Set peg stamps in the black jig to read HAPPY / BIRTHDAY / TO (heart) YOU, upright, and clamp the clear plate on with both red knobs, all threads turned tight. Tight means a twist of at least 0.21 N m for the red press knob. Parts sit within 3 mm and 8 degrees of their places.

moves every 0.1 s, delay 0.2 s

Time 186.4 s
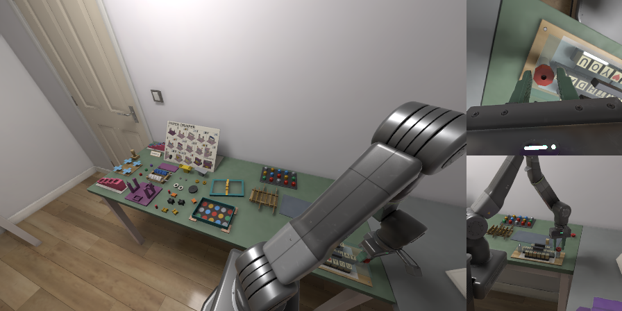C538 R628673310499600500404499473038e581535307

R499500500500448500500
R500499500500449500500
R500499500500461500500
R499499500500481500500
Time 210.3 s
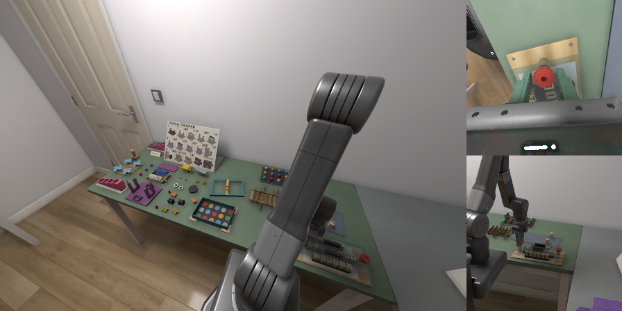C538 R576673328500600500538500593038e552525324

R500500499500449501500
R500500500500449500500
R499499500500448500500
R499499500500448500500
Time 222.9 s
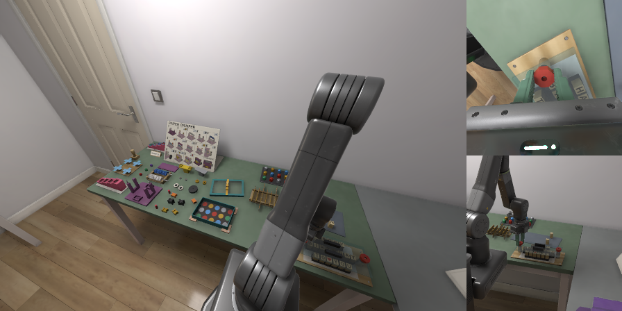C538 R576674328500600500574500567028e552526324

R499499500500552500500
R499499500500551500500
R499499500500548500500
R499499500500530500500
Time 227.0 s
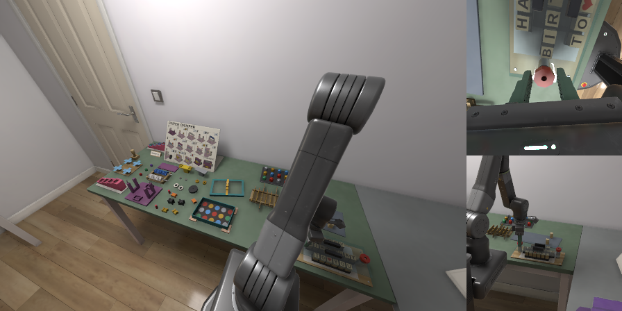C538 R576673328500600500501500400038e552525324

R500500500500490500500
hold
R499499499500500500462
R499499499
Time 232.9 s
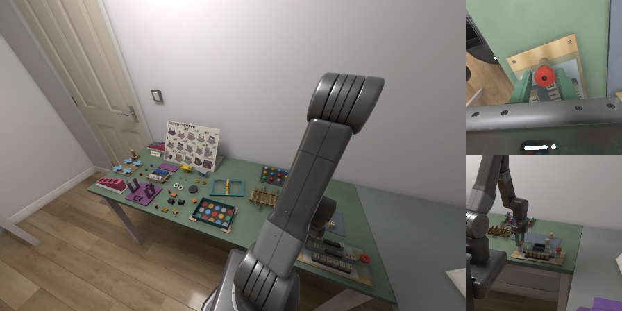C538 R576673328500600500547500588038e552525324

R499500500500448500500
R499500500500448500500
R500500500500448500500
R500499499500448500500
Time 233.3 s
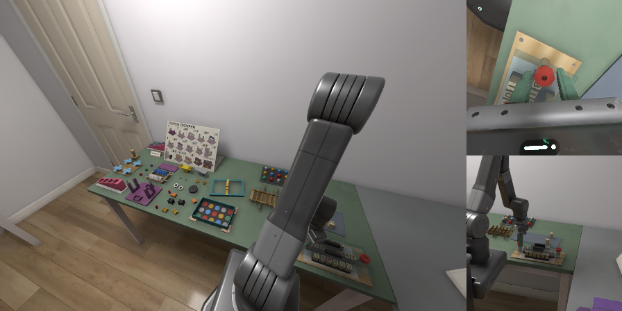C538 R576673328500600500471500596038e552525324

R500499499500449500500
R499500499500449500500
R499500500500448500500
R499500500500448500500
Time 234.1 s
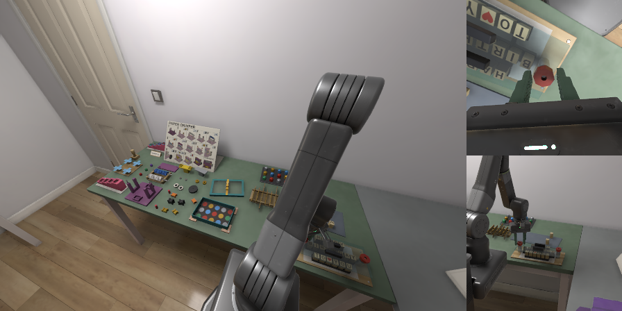C538 R576673328500600500404500471038e552525324

R499500500500448500500
R499499500501448500500
R500499499501449500500
R500500499500449500500
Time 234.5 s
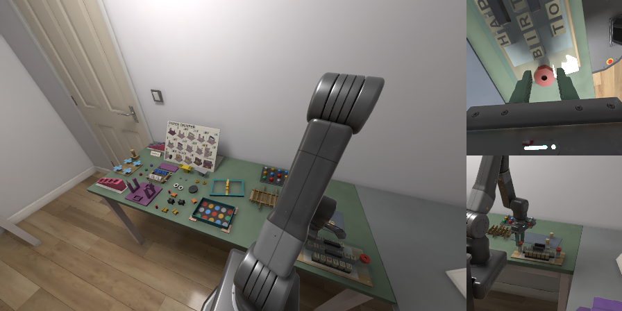C538 R576673328500600500453500411038e552525324

R500500500500452500500
R499500500500470500500
hold
R499499500500498500500
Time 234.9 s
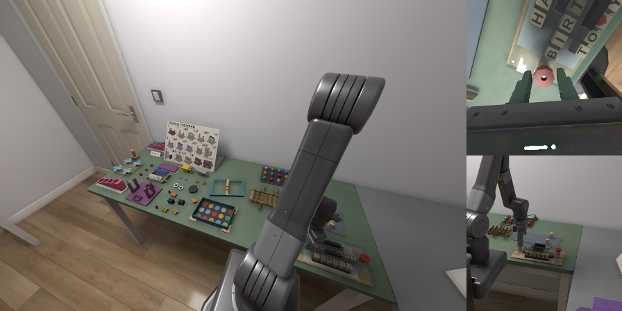C538 R576673328500600500527500404038e553525324

R500499500500500500462
hold
hold
hold
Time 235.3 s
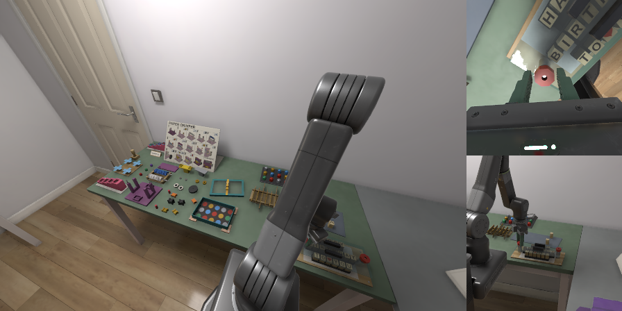C538 R576673328500600500536500407038e552525324

R499500499500504500500
R499500499500522500500
R499500499500541500500
R499500499500549500500
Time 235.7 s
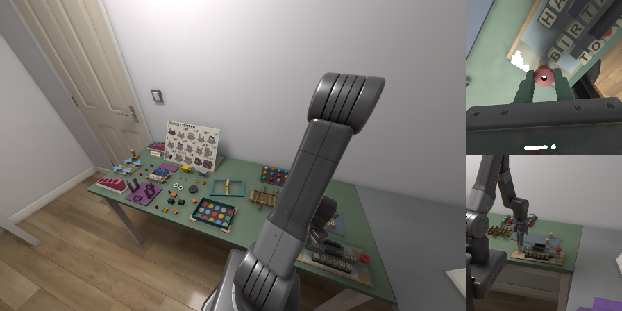C538 R576673328500600500534500406029e552525323

R499500500500550500500
R499500500500551500500
R499500500500551500500
R499500500500551500500
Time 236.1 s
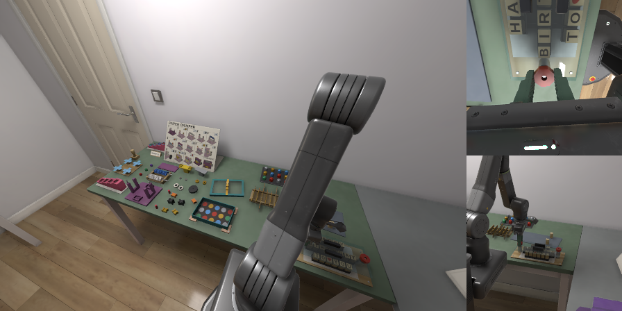C538 R576673328500600500467500406029e552525323

R499500500500551500500
R499500500500551500500
R499500500500551500500
R499500500500551500500
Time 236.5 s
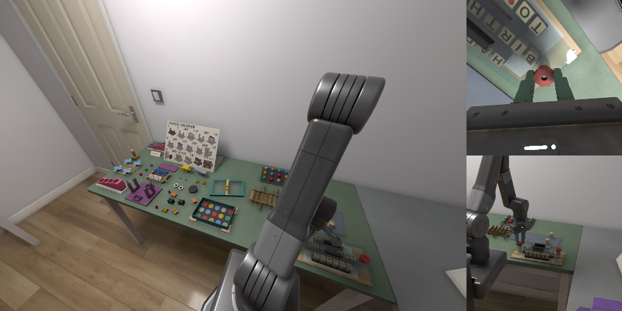C538 R576673328500600500410500456029e552525324

R499499500500551500500
R500499500500551500500
R500499500500551500500
R500499500500551500500
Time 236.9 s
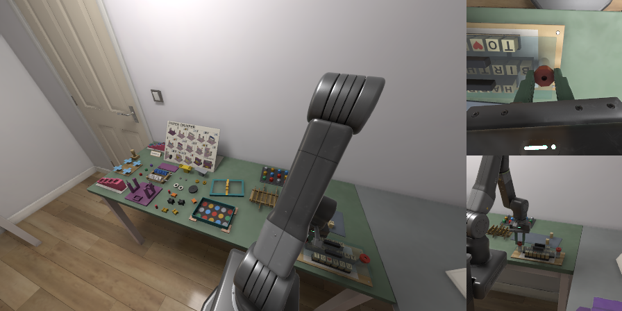C538 R576673328500600500405500531029e552525324

R500499500500551500500
R500499500500551500500
R500499500500551500500
R500499500500551500500
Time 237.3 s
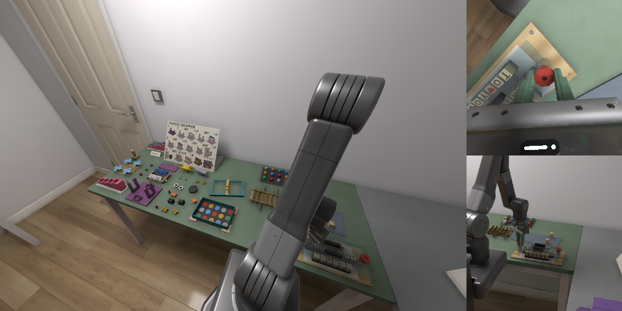C538 R576674328500600500454500589029e552525324

R500499500500551500500
R500499500500545500500
R500499499500539500500
R500499499500533500500
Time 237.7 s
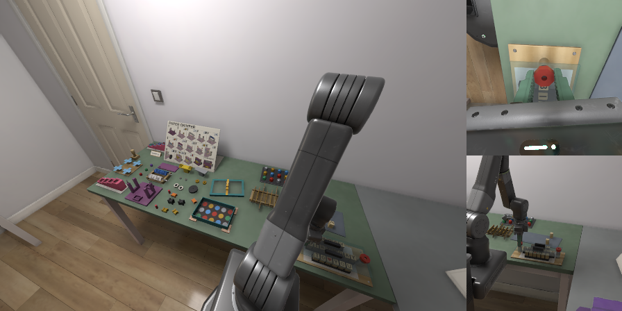C538 R576674328500600500528500596029e552525324

R499499499500526500500
R499499499500516500500
hold
hold
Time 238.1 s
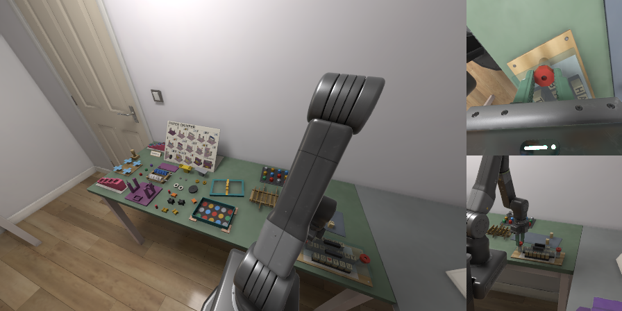C538 R576674328500600500569500572029e552525324

hold
hold
hold
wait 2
R500499499500502500511
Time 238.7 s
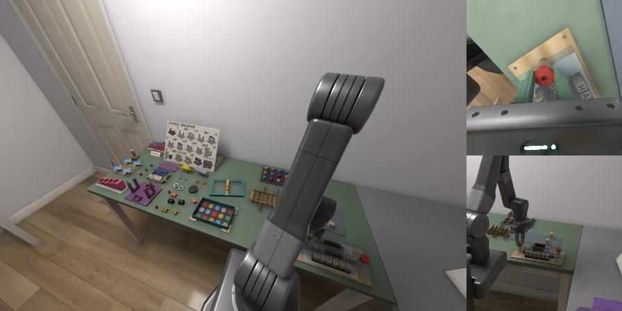C538 R576674328500600500572500569029e552525324

hold
hold
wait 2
R499500499
R499495499
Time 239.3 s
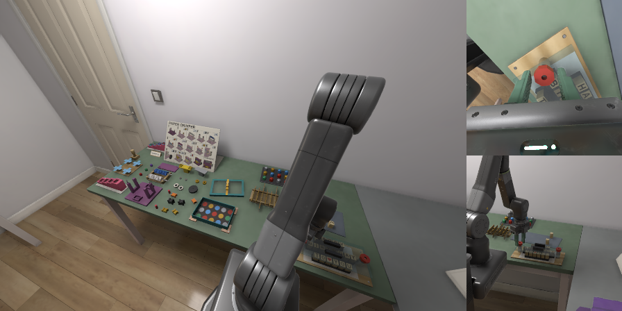C538 R576673328500600500573500568040e552525324

R499487499
R499476500
R499465500
R500458499
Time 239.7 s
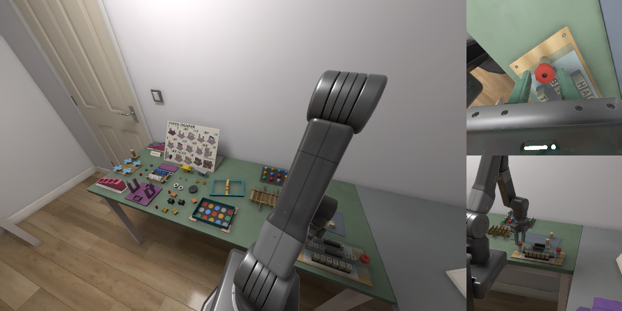C538 R576671327500600500574500568040e550524321

R500456499
R500463500
R499473500
R500484501
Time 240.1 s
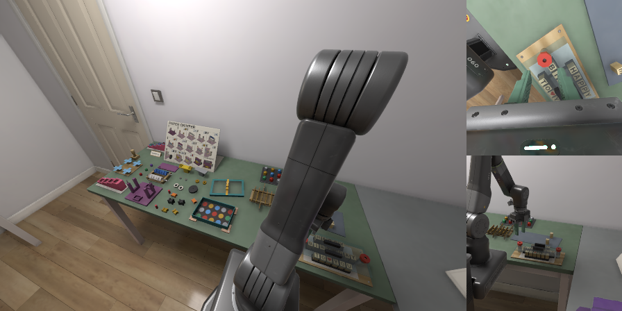C538 R576654327500600500574500568040e537515303

R500494500
hold
hold
hold
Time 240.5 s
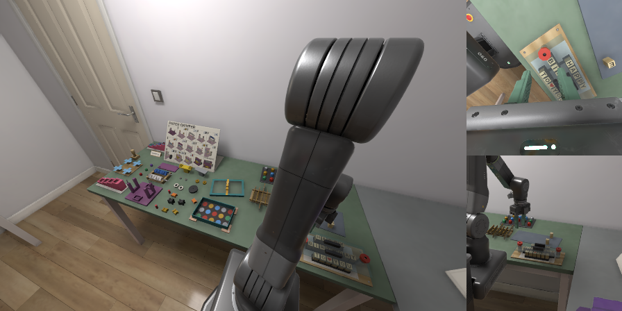C538 R576646327500600500574500568040e531513296

hold
R500500501
R500501501
hold
hold
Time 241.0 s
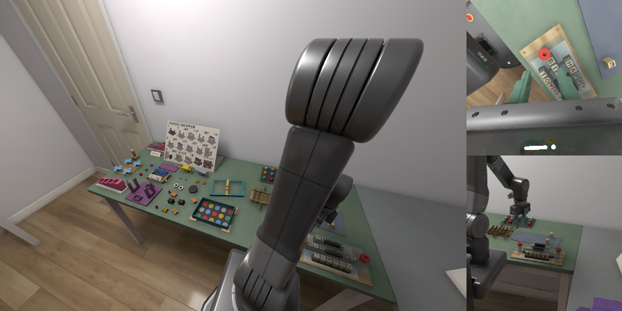C538 R576646328500600500574500568040e532513296

hold
hold
hold
hold
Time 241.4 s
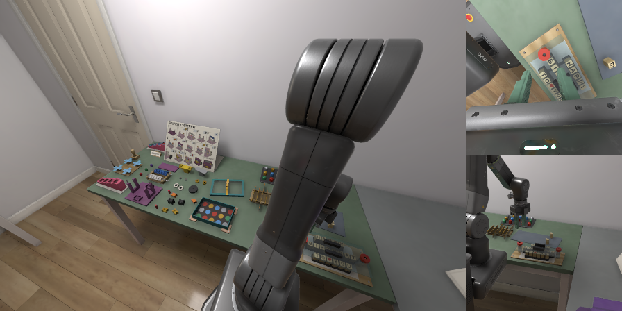C538 R576646328500600500574500568040e532513296

hold
hold
hold
hold
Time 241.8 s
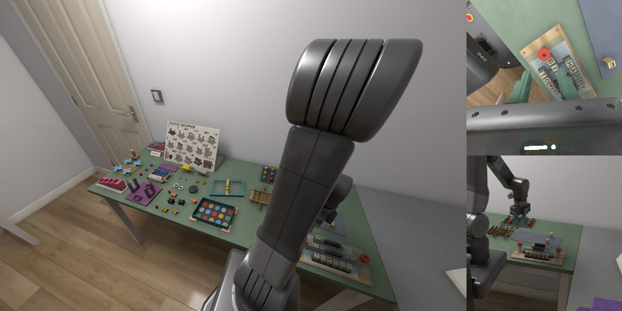C538 R576646328500600500574500568040e532513296

done
